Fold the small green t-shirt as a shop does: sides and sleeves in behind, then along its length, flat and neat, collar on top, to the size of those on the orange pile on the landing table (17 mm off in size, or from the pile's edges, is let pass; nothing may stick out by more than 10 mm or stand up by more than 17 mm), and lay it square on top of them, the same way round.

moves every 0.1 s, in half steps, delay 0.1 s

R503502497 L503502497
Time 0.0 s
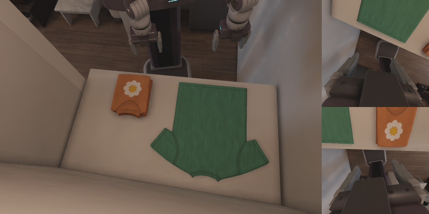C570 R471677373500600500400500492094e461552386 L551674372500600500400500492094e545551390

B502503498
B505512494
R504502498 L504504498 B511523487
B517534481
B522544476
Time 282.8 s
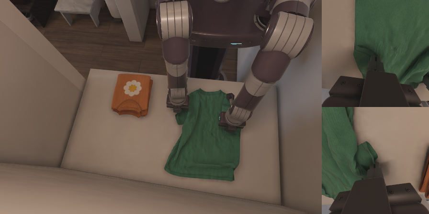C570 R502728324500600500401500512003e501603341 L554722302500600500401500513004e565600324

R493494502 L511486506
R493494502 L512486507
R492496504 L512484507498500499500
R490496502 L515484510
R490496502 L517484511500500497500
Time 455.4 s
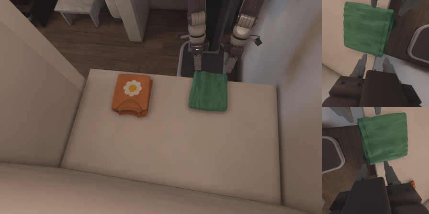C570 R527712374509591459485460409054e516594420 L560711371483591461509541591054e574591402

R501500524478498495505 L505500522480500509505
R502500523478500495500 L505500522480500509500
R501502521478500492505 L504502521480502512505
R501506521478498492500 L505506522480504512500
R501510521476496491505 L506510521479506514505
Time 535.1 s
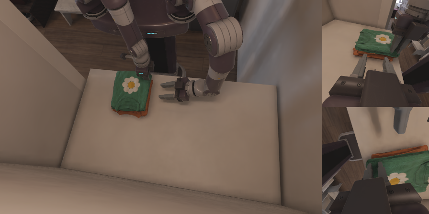C570 R464716363500600500488500401018e450593380 L481707340408538511513501599048e535618338

R503510500
R503510500
R503510503
R503508503
R502508501
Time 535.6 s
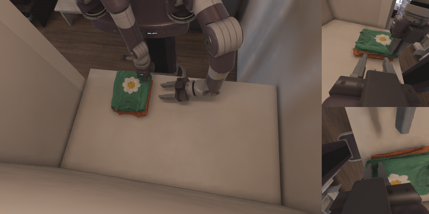C570 R464718363500600500488500401018e451595379 L481707340408538511513501599048e535618338

R502510501
R502510501
R502510501
R502510501
R502510501
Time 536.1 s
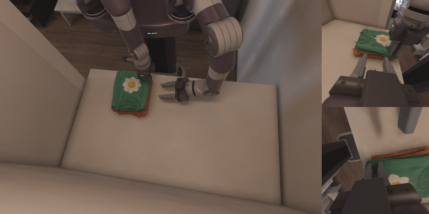C570 R464721363500600500488500401018e451597379 L481707340408538511513501599048e535618338

R502510501
R502510501
R503508503
R503506503
R502500501
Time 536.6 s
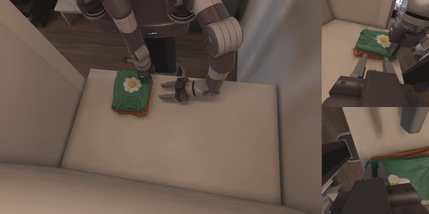C570 R464723363500600500488500401018e452599378 L481707340408538511513501599048e535618338

hold
hold
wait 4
R503504500
hold
R502504501
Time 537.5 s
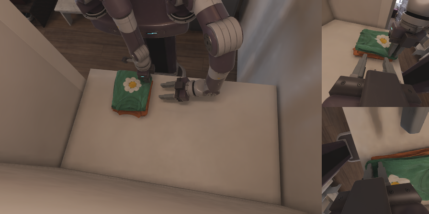C570 R464723363500600500488500401018e452599378 L481707340408538511513501599048e535618338

R503504503
R503506503
hold
R502504501
R502504501
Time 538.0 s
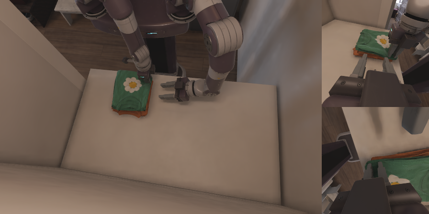C570 R464723363500600500488500401018e452599378 L481707340408538511513501599048e535618338

R502506501
hold
hold
R502504501
R502506501
hold
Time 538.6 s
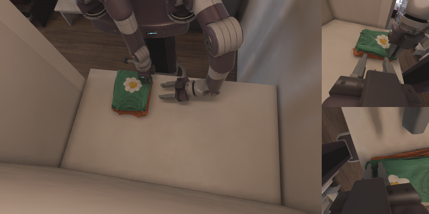C570 R464724363500600500488500401018e452600377 L481707340408538511513501599048e535618338

hold
R502506501
hold
hold
hold
hold
R502506501
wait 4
R502494501
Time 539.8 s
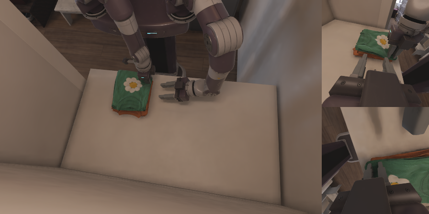C570 R464725363500600500488500401018e453600377 L481707340408538511513501599048e535618338

R502490504
R502488504501500498500
R502486501
R502484501
R502482501
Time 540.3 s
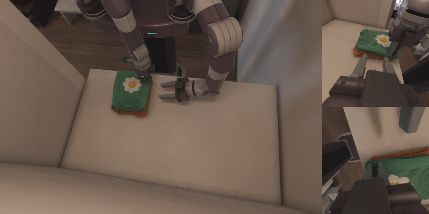C570 R464721363501600500487500401018e451598378 L481707340408538511513501599048e535618338

R503480500
R503478500
R503478503
R502478501
R500478503
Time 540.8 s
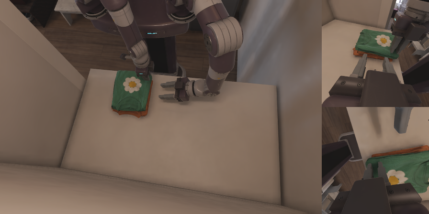C570 R464715363501600500488500401018e450593380 L481707340408538511513501599048e535618338

R497480503
R497480503
R496482502
R496484502
R495486503
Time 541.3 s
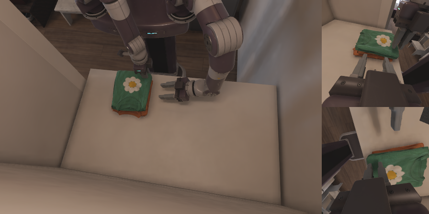C570 R463710363501600500488500401018e447588382 L481707340408538511513501599048e535618338

R497486503
R497490503
hold
R502498501
hold
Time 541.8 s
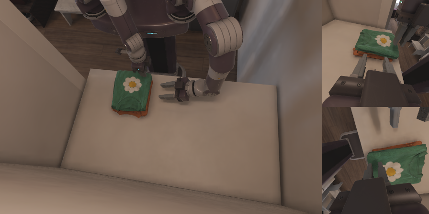C570 R462707364501600500488500401018e445586384 L481707340408538511513501599048e535618338

hold
hold
hold
hold
R503502503
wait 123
R486502504
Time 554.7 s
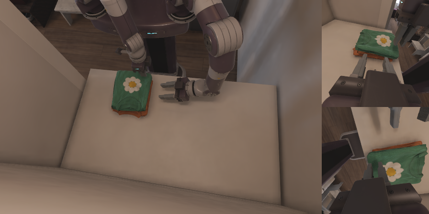C570 R462707364501600500488500401018e446586384 L481707340408538511513501599048e535618338

R468506507499500502500
R458508510
R460510508
R475520505
R492532501
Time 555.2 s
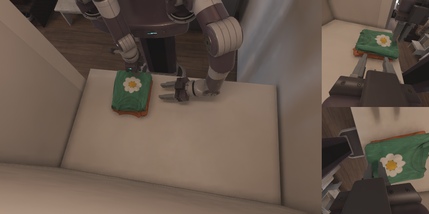C570 R453709365500600500488500401018e442585383 L481707340408538511513501599048e535618338

R500540497
R501544496
R503544497
R502542501
R502534501
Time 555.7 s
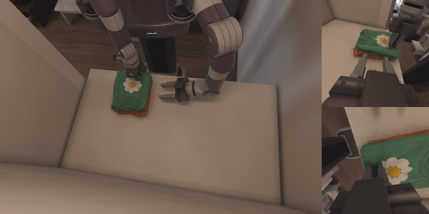C570 R452722365500600500488500401018e445596376 L481707340408538511512501599048e535618338

R502524501
hold
hold
hold
hold
R503492503
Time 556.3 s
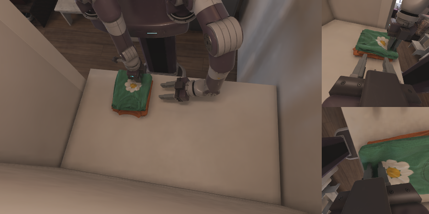C570 R452724364500600500488500401018e446598375 L481707340408538511513501599048e535618338

R503478503
R502464501
R502454501
R503448503
R499448504
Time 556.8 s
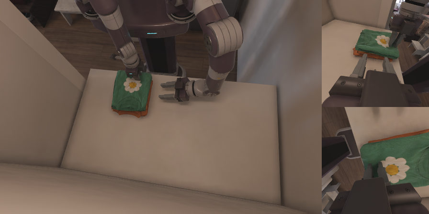C570 R452717364500600500488500401018e444592378 L481707340408538511513501599048e535618338

R482460506
R461478510
R448494509
R446506510
R467520506
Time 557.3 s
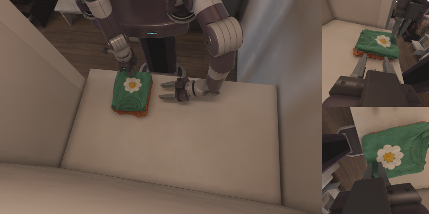C570 R445708366500600500488500401018e436584382 L481707340408538511513501599048e535618338

R489532501
R500540497
R501544496
R501544498
R502544501
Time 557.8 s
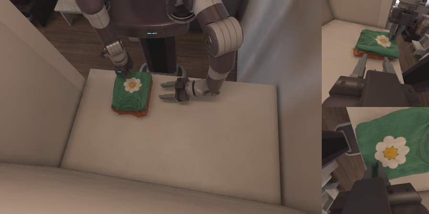C570 R440718366500600500488500401018e436593375 L481707340408538511512501599048e535618338

R502534501
R502522501
R502512501
hold
hold
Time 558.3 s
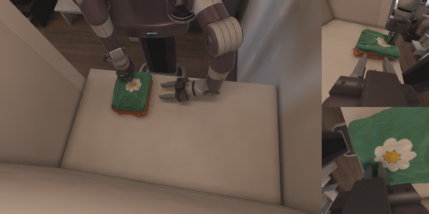C570 R440724366500600500488500401018e437598373 L481707340408538511513501599048e535618338

R502502501
R502492501
R502478501
R503464503
R503452503
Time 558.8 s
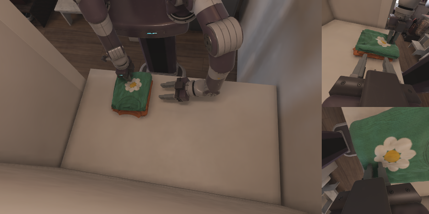C570 R440722366500600500488500401018e437595374 L481707340408538511513501599048e535618338

R503448503
R499448502
R481460505
R462476508
R448494509
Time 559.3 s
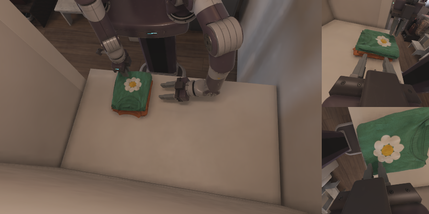C570 R438709366500600500488500401018e433584381 L481707340408538511513501599048e535618338

R447506508
R465520505
R488532498
R500540497
R503542497
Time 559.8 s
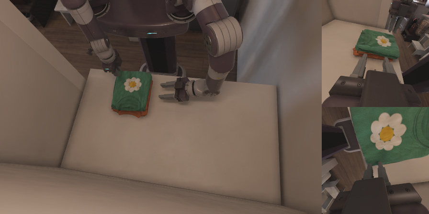C570 R428712367500600500488500401018e426586378 L481707340408538511513501599048e535618338

R501544498
R502546501
R502536501
R502524501
R502512501
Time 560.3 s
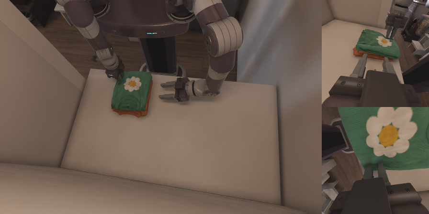C570 R428724367500600500488500401018e428597371 L481707340408538511512501599048e535618338

hold
hold
R502502501
R502490501
R503476503
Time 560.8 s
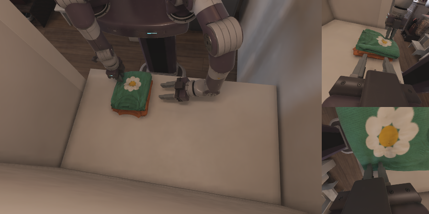C570 R428724367500600500487500401018e428598370 L481707340408538511513501599048e535618338

R503462503
R502452501
R502446501
R502446501
R503458497
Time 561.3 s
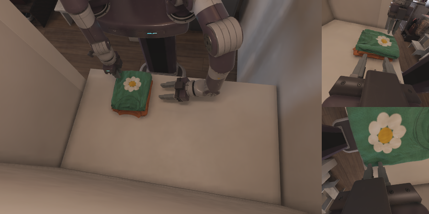C570 R428711367500600500487500401018e426585378 L481707340408538511513501599048e535618338

R501472493
R502486494
hold
R502498501
hold
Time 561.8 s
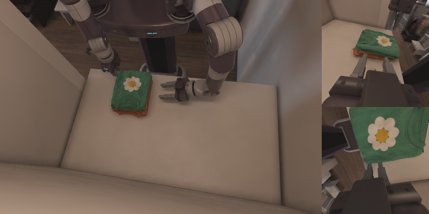C570 R428708365500600500488500401018e425582380 L481707340408538511513501599048e535618338

R503500500500502500503
R507500495500508500500
R508498491499514502504
R510496488499518502500
R513494485500522500505
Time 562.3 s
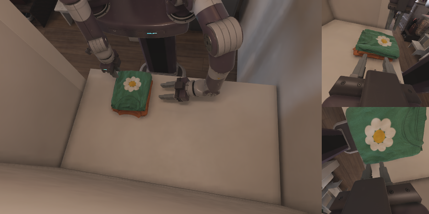C570 R429707363500600500479500402025e426582380 L481707340408538511513501599048e535618338

R512496482500526500500
R512496479500528500506
R515496479500528500500
R515496479500530500506
R515498476500534500500
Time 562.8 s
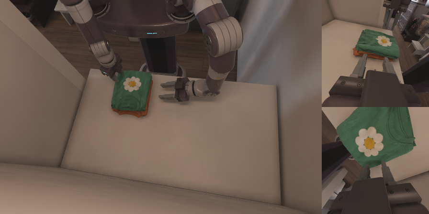C570 R431706358500600500457500410042e427582379 L481707340408538511513501599048e535618338

R515498476500534500507
R516498474500534500500
R516498474500536500507
R515500476500538500500
R513500475499538502507
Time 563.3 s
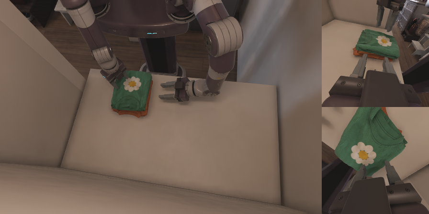C570 R435705351500600500430500429056e428583376 L481707340408538511513501599048e535618338

R514500473499538502500
R514500473498538499506
R515502476498536499500
R513502477500536500506
R512504476500536500500
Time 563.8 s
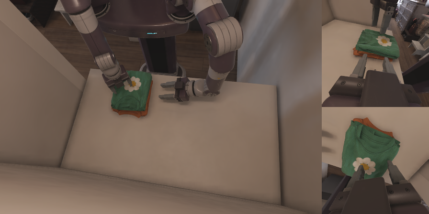C570 R438706344499600500409500458075e430585373 L481707340408538511513501599048e535618338

R512506476498534499506
R512508479498532499500
R511508480500532500504
R511508480500530500500
R510508482499528502504
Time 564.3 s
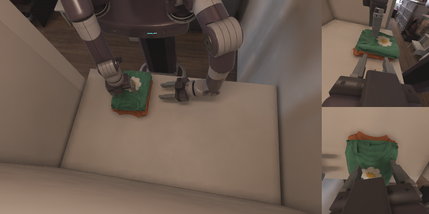C570 R441708338500600501401500488085e432589369 L481707340408538511513501599048e535618338

R508508484499526502500
R509506486498522499503
R507506488498520499500
R506506489500516500500
R505510494500510500500
